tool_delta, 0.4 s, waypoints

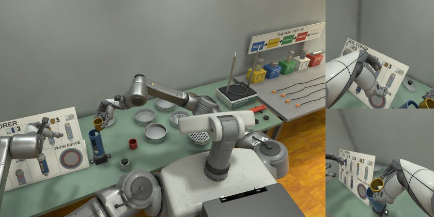R -280 720 781, -52 74 -43, -63 1 78, 25, tips 14 20 134, 17 74 135, 7 49 68, -11 47 60. L -440 679 681, 32 67 67, 91 0 -42, 62, tips 12 -12 134, 25 -90 136, 7 -90 135, -11 -43 71. Base. Camera 1711, 1 63 77, 100 -1 0

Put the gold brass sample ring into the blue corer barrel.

R516500527500491500485t503519496i502482495m500500500r500500500 L499500500500500500501t500500500i500500500m500500500r500499500
